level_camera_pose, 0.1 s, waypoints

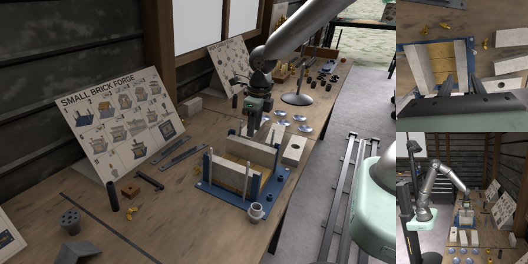R 180 407 687, 0 100 -1, 55 1 83, 42. Base. Camera 556, 0 52 86, 100 0 0
R545602422500600499555501583042 B500500500

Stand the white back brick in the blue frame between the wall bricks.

R545602422499600500555501583042 B500489500
